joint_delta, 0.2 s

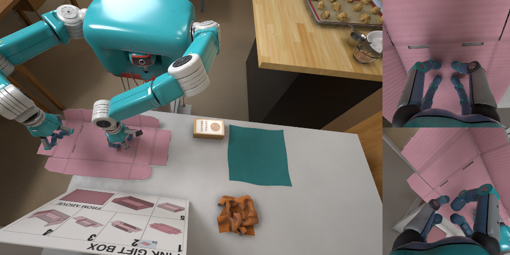R joints 86 54 -57 95 93 -102 -40, 504 -207 864, -1 1 -100, -16 99 1, 6, tips 0 0 123, 19 0 91, 0 20 91, -19 0 91. L joints 116 22 -104 84 -65 64 120, 458 -14 775, 0 0 -100, 71 71 0, 30, tips 0 22 123, 21 0 123, 0 -22 123, -22 0 123. Torso joints 273. Base. Camera 726 267 1488, -47 -1 -88, -12 99 5

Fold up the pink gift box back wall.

R502487499463488503384501i500500501m500500500r500500501 L491492490504491488507517t500500500i517500504m500483504r500500500 T499 B500500500
